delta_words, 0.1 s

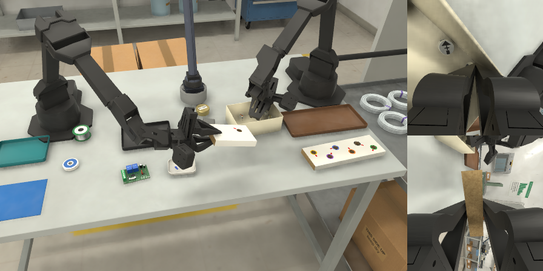R 38 578 669, 92 26 29, 22 -96 15, 17. L 220 685 936, 28 85 46, 44 -53 72, 0. Camera 1562, 0 65 76, 100 0 0

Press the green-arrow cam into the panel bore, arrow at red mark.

R right 0 tipaway 0 close 10 L left 4 near 5 tipnear 1 tipleft 1
